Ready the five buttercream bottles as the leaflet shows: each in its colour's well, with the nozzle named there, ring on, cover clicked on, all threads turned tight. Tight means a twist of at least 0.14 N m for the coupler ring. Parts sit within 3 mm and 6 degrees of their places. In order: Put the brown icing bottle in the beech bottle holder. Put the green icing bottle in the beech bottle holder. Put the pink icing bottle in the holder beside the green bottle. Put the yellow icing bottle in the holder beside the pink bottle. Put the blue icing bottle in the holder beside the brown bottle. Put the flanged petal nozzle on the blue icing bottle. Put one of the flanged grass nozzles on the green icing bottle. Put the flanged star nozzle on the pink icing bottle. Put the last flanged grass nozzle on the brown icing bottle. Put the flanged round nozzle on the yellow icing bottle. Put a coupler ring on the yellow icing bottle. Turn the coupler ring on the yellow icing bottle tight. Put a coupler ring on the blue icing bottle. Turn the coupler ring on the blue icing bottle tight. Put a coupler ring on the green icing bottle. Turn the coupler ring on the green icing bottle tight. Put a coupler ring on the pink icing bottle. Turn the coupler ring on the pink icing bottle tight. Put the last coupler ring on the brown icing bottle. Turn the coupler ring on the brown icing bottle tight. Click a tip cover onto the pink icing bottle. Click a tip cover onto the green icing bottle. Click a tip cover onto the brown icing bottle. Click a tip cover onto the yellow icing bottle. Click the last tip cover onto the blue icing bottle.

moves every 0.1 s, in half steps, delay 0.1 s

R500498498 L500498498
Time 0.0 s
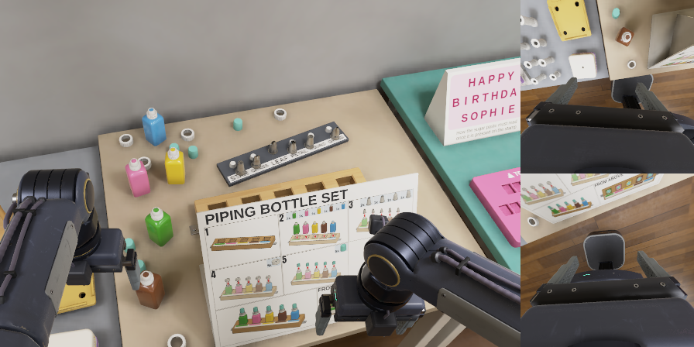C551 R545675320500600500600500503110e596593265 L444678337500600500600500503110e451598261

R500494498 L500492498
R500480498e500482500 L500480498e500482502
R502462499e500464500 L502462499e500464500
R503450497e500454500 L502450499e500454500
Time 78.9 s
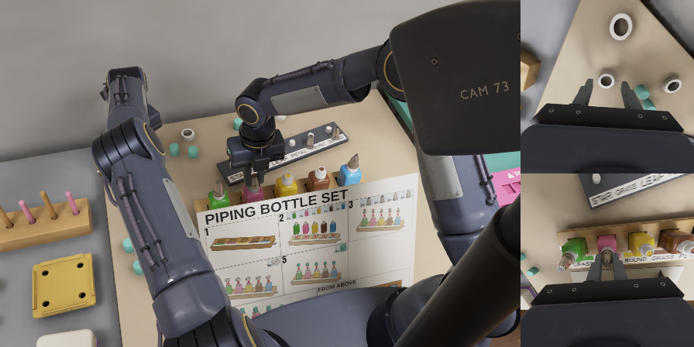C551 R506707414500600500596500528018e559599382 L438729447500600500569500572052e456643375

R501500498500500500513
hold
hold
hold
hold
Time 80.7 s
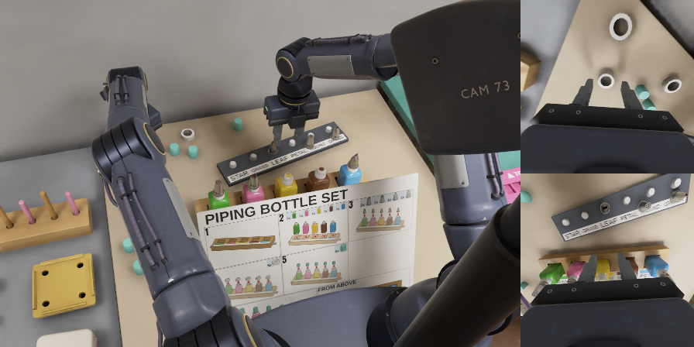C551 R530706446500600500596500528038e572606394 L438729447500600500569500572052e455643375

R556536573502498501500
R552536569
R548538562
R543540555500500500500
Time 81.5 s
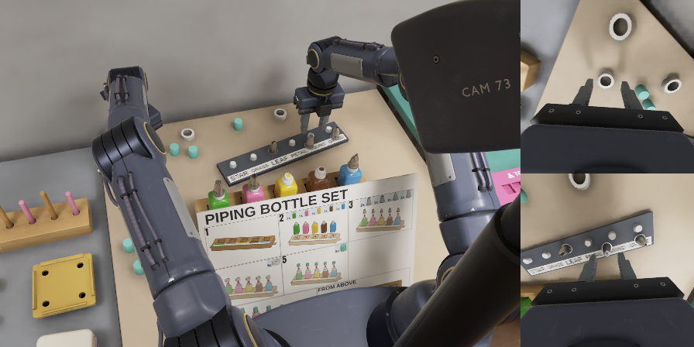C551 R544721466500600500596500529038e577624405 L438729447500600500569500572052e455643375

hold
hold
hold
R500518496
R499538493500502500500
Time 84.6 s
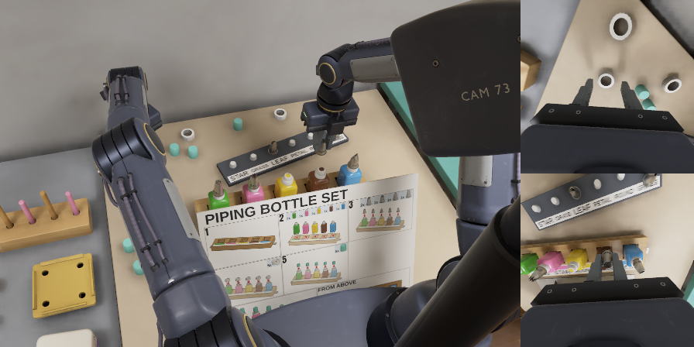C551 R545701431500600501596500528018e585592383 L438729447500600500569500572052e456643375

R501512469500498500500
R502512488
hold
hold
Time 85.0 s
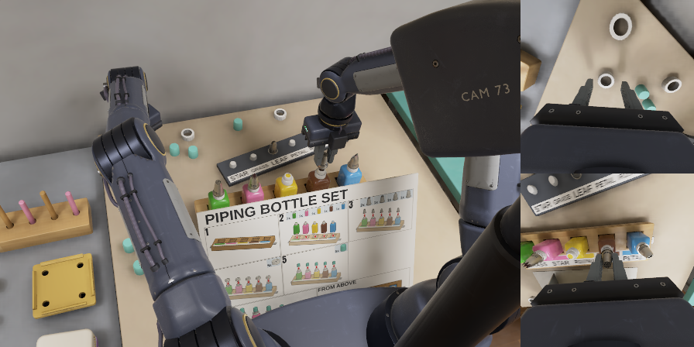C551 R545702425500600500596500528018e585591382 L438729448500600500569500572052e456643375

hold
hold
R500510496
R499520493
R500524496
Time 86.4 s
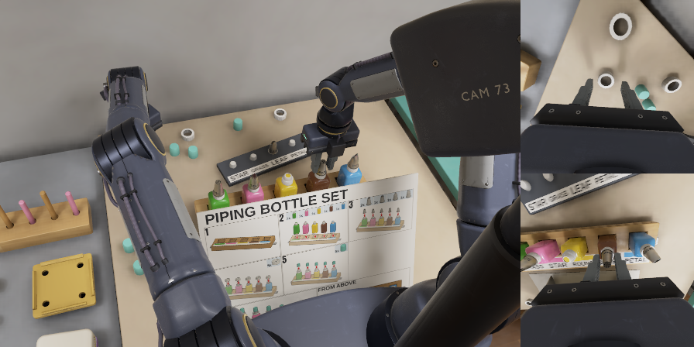C551 R545707424500600500596500528031e584593384 L438729447500600500569500572052e456643375

hold
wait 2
R501470498500500500507
R503444504
R511444533
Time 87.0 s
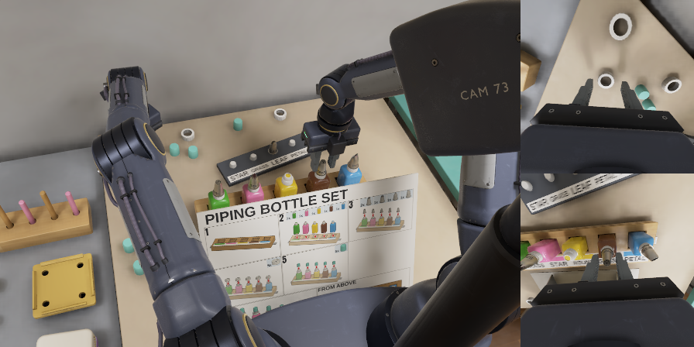C551 R545702425500600500596500528031e586591381 L438729447500600500569500572052e456643375

R526466566
R535488591
R536500601
R538508602
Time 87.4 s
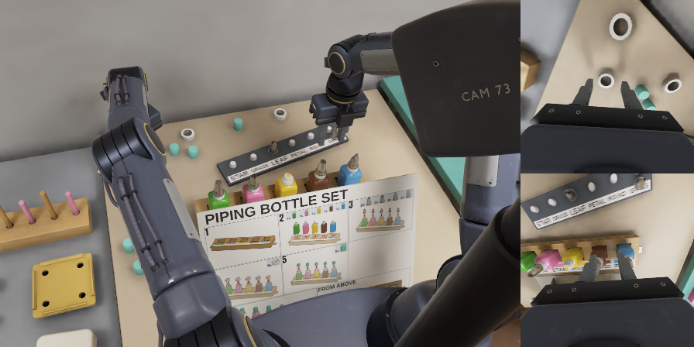C551 R551698442500600499596501528038e588596387 L438729448500600500569500572052e456643375

R541512606501502498500
R538520602
R534528593
R531542582
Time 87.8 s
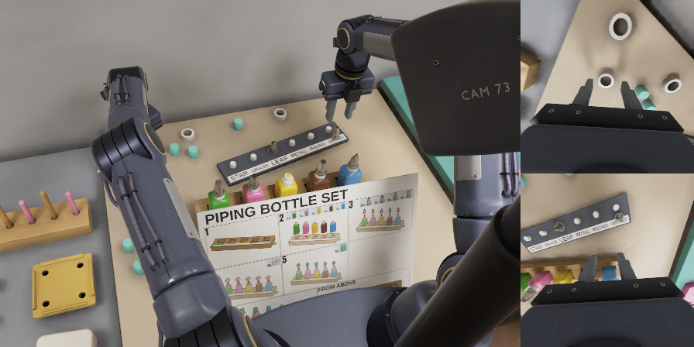C551 R558702463500600499596500528038e587609398 L438729447500600500569500572052e455643375

R525552568
R516562545
R512566529
R505562512
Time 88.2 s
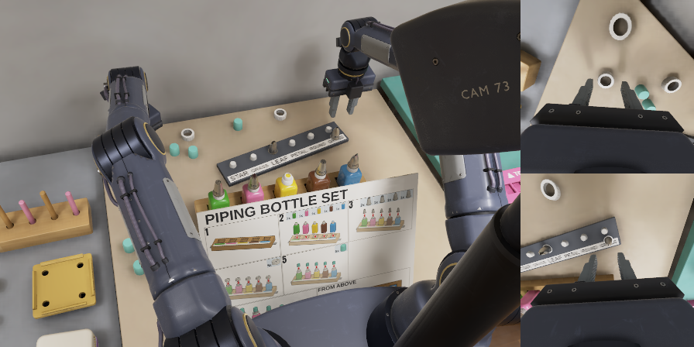C551 R562714474500600499596500528038e585624406 L438729448500600500569500572052e455643375

R503550504
R499528497
hold
hold
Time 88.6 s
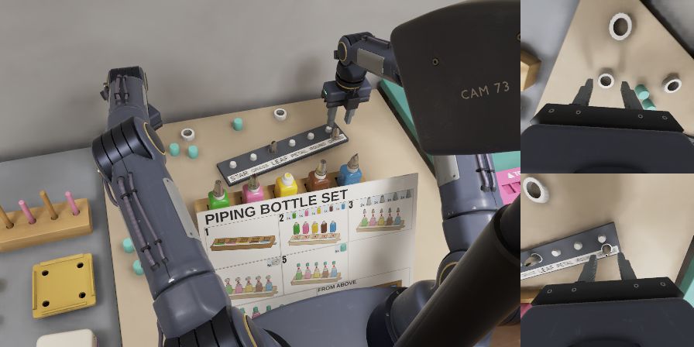C551 R562721475500600500596500528038e585628408 L438729447500600500569500572052e455643375

R501498498
hold
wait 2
R500518496
R498538495502498501500
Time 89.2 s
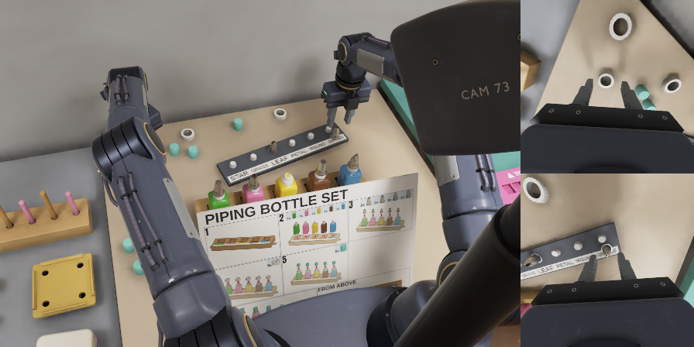C551 R562722475500600500596500528038e585629408 L438729447500600500569500572052e455643375

R500546496
R501538498
R501520498
hold
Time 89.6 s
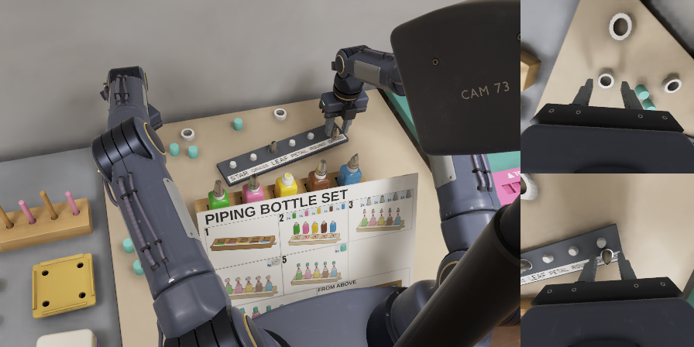C551 R562731475500600500596500528038e585633409 L438729448500600500569500572052e455643375

hold
R499498497500500500462
hold
hold
hold
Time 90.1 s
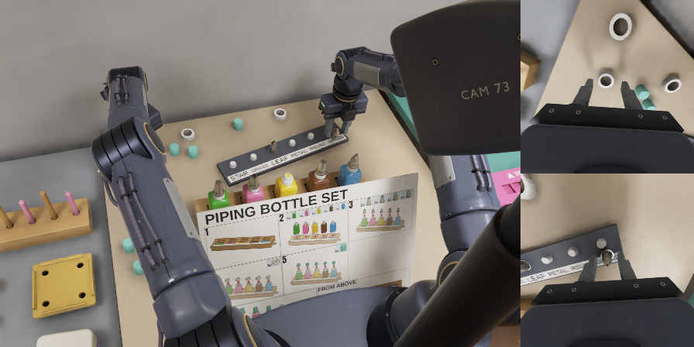C551 R562731475500600500596500528025e584633409 L438729448500600500569500572052e455643375

hold
hold
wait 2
R495474488
R487450477
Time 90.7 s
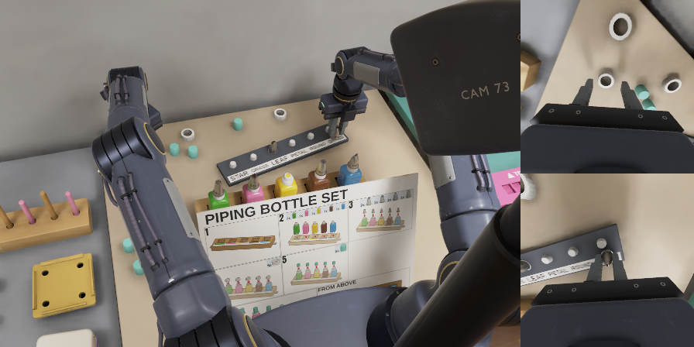C551 R562730474500600500596500528018e585632409 L438729448500600500569500572052e455643375

R470438454
R457446432
R446450419
R445454413e488434464
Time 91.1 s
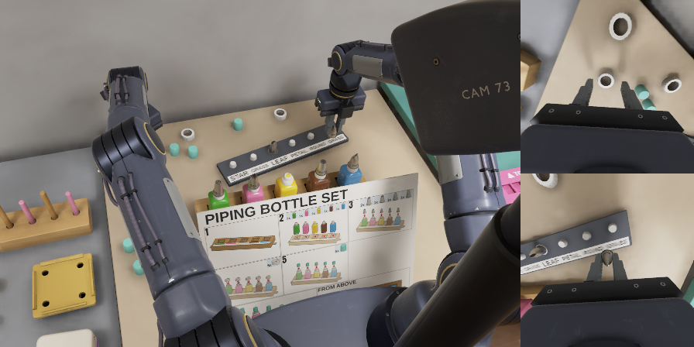C551 R555719464500600501596500528018e583616402 L438729447500600500569500572052e455643375

R442456410
R440454409
R441456411
R442456410
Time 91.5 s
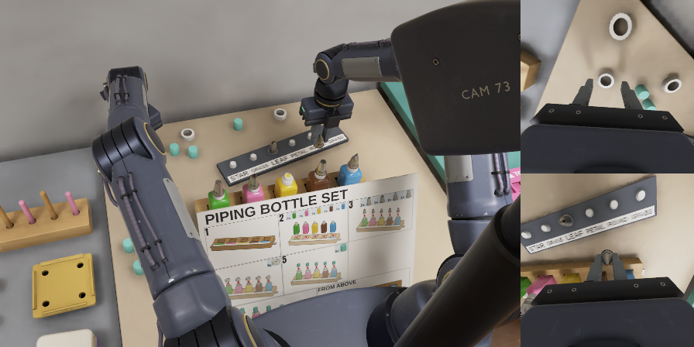C551 R543710446500600501596500528018e580603393 L438729447500600500569500572052e456643375

R445460413
R447462417
R452470424498502499500
R456476431
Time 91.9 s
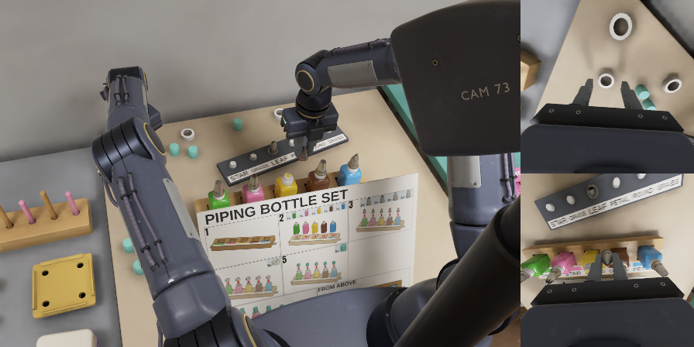C551 R531702427500600501596500528018e575594384 L438729447500600500569500572052e456643375

R468494449
R482510470
R492514485
hold
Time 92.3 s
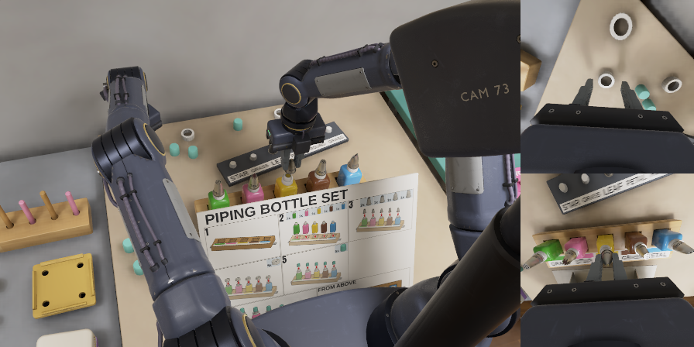C551 R526702420501600500596499528018e572593381 L438729447500600500569500572052e456643375

hold
hold
hold
R501508498
R502518496499500502500
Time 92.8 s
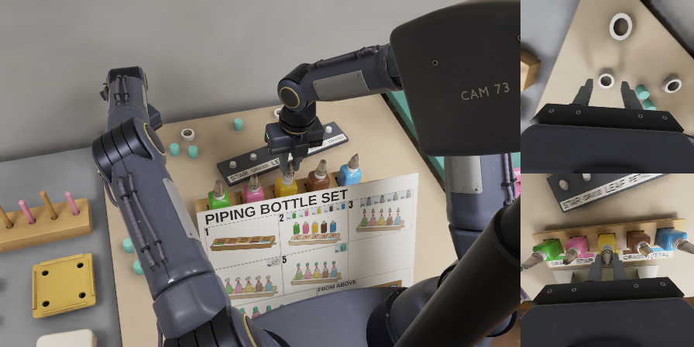C551 R526703419500600500596500528018e572593381 L438729447500600500569500572052e456643375

R502522496
R501520498
hold
hold
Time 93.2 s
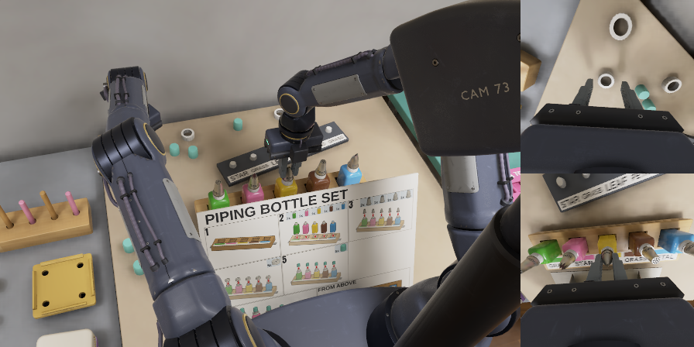C551 R526707419500600499596500528018e571595383 L438729447500600500569500572052e456643375

R503498499502500501500
hold
R501500498
R501500498500500500513
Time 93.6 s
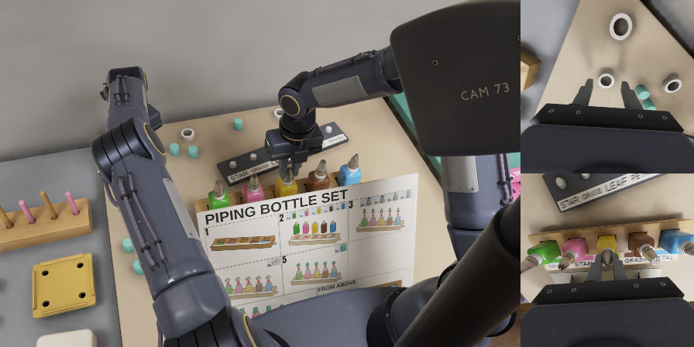C551 R526707419499600500596501528018e571595383 L438729447500600500569500572052e456643375

hold
hold
hold
hold
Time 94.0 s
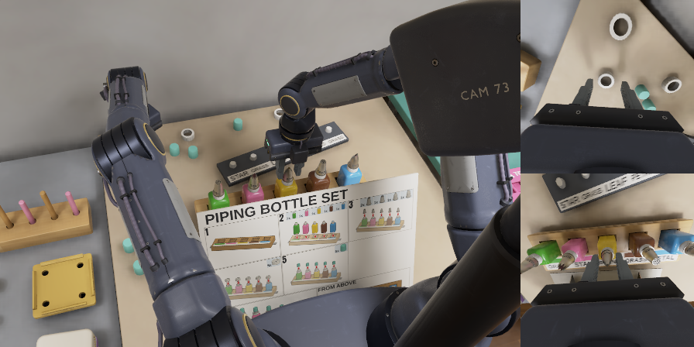C551 R526707419499600500596501528031e571595383 L438729447500600500569500572052e456643375

hold
R501474498500500500521 L501514494499500502500
R504450500 L502530492
R522442519500498500500 L502534492
R544454537500494500500 L500526496500500500460
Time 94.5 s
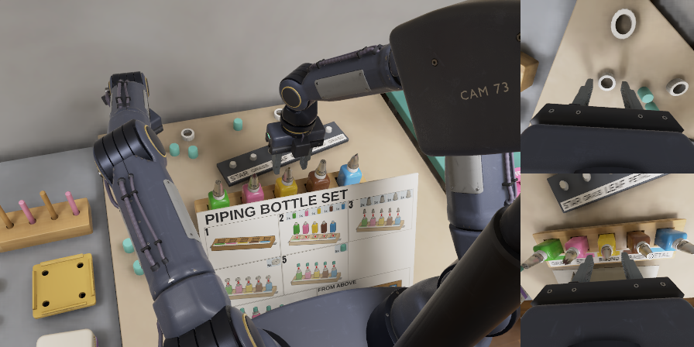C551 R528698422500600500596500529052e575592381 L438734447500600500569500572052e456646376

R561466556500492500500 L501516498500500500460
R569480562500492500500 L503506499500500500460
R573486567500492500500
R578490570501492498500 L501496498500500500461
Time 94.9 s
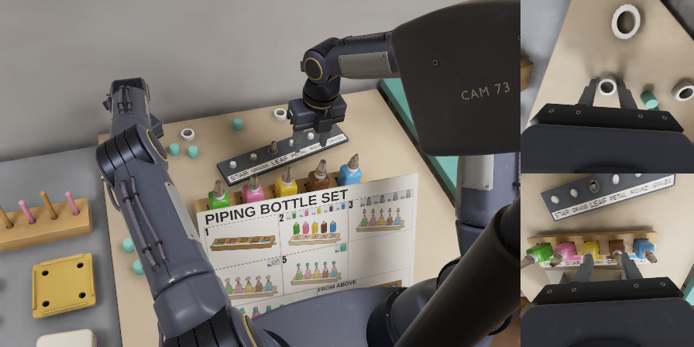C551 R540694433499600500594501533052e583593383 L438736447500600500569500572035e456648376

R578490570501492498500
R577492569500492500500
R577492569500492500500 L502498496
R574494565500492500500
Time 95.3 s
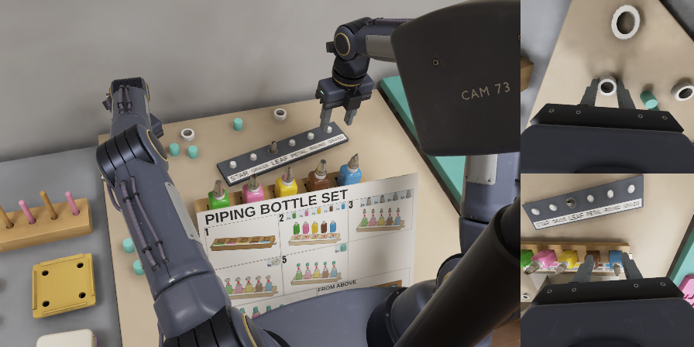C551 R556693448500600499592501539052e590597388 L438736447500600500569500572034e456648376

R572496564501492498500
R564500557503492499500
R550506545
R534510530500496500500
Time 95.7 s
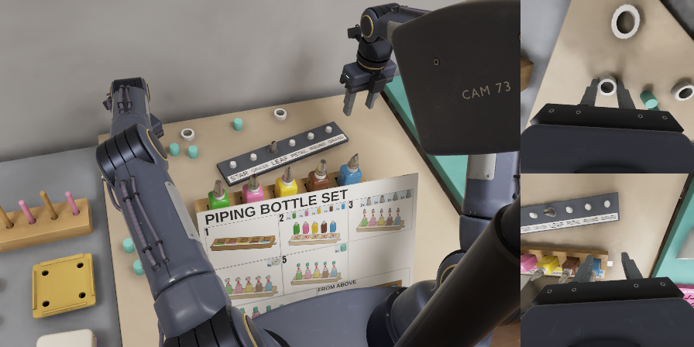C551 R569693460500600500590500544052e595602393 L438736447500600500569500572034e456648376

R519508515
hold
hold
hold
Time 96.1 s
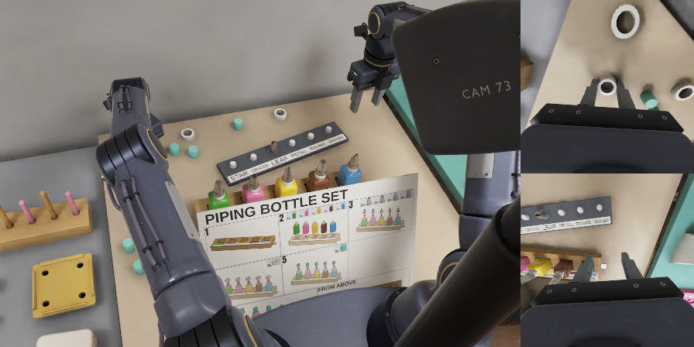C551 R572694462500600499589500545052e595604394 L438736447500600500569500572034e456648376

hold
hold
R499498497
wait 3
L502470496
L505440496500498500500
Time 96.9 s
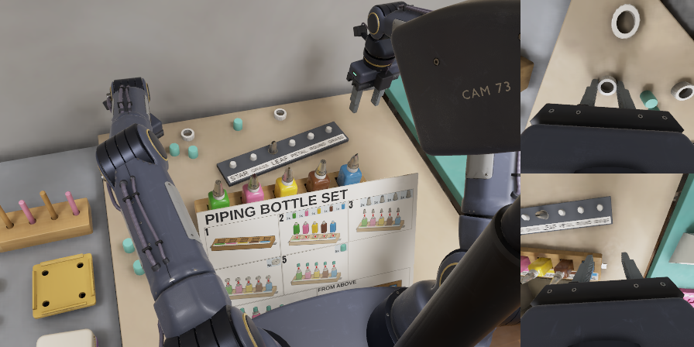C551 R571694462500600499589500545052e595604394 L438736447500600499569501572034e456646376

L517416493500492500500
L532410488500484500500e501428485
L549414481500474500500
L567424477500466500500
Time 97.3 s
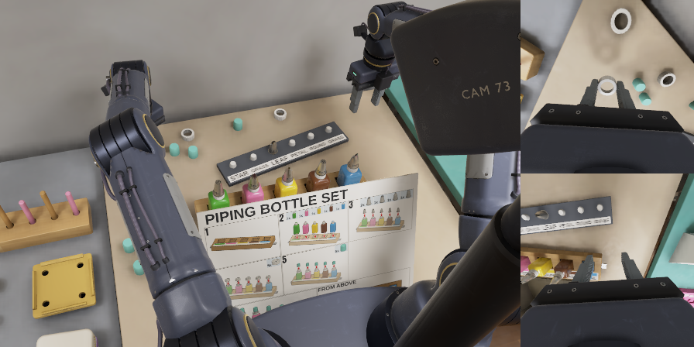C551 R571694462500600499589500545052e595604394 L443719445500600500563500577034e456630372

L586438471500458500500
L598450466498452499500
L601466464498448499500
L606472464500446500500
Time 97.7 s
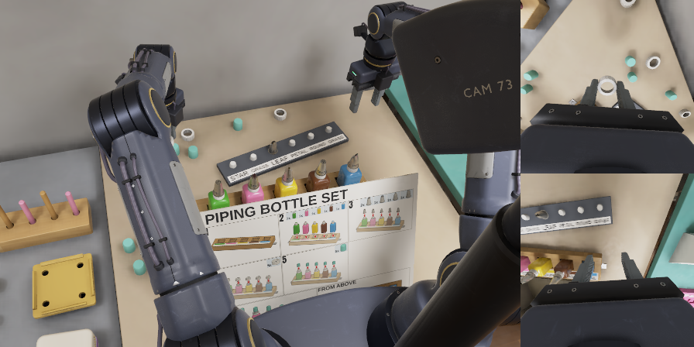C551 R572694462500600499590500545052e595604394 L460708440500600500537501593034e464614368

L609474463500444500500
L608474465500444500500
L608476465501446498500
L609476463501446498500
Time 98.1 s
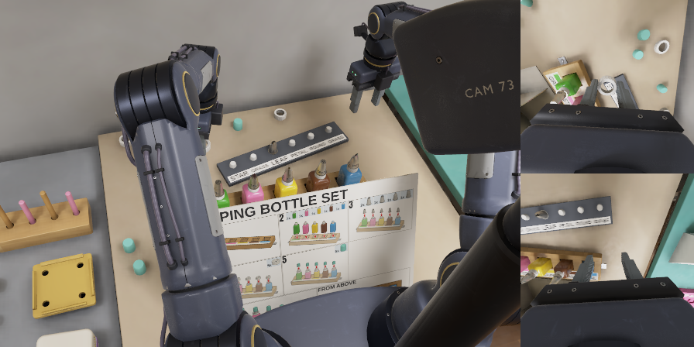C551 R572694462500600499589500545052e595604394 L483703433500600500498500600034e476604365

L609476463500444500500
L606476464500444500500e562476486
L605478466500446500500
L597482468500450500500
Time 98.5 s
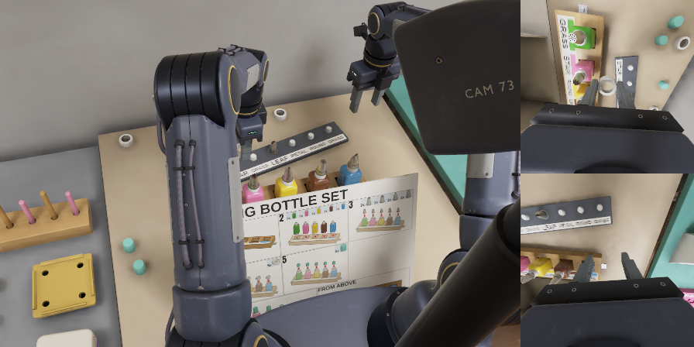C551 R572694462500600499589500545052e595604394 L505698426500600500460500592034e489597361

L592484468500452500500
L579492472500460500500
L557506479500470500500
L533518486498482499500
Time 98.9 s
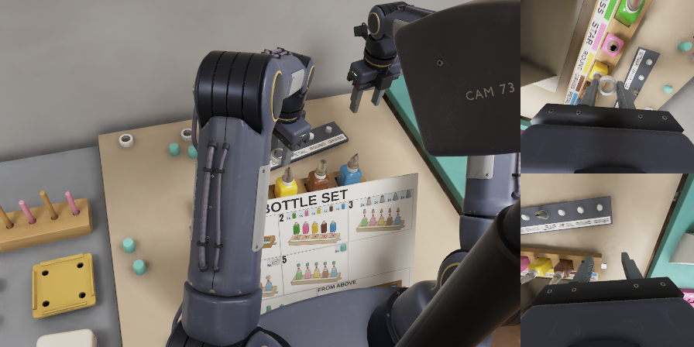C551 R572694462500600499589500545052e595604394 L523696421500600500434500575034e501595358

L513514493
L504504497501498498500
hold
L499498497
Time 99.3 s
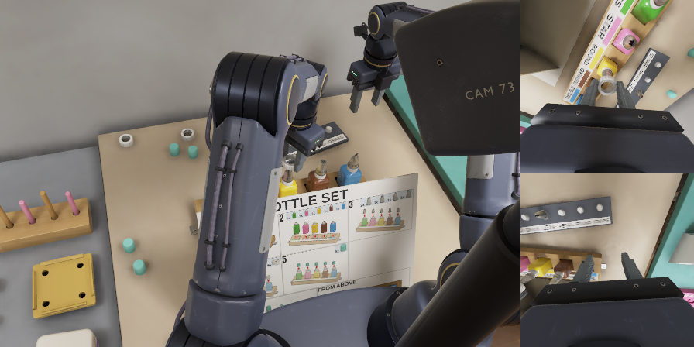C551 R572694462500600499589500545052e595604394 L526698420500600500429500571034e502596359

hold
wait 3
L496500498
hold
hold
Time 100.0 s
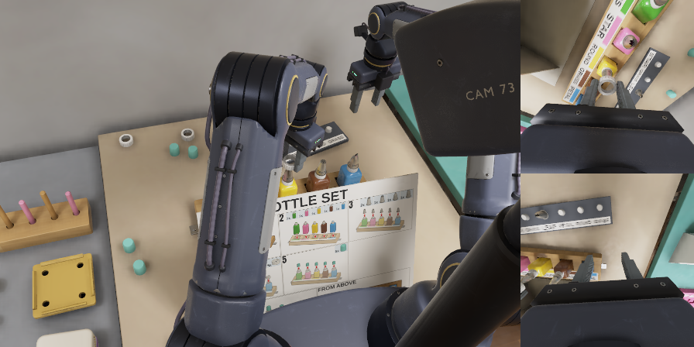C551 R572694462500600499589500545052e595604394 L526698420500600500430500571034e502596359

hold
L498512495
L498528495
L498540495
L499540497
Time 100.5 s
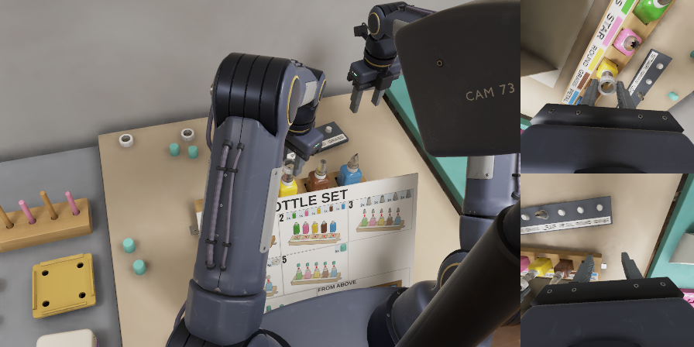C551 R572694462500600499589500545052e595604394 L526704419500600500430500571034e503598361

L499536497
L497532496
L496518498
hold
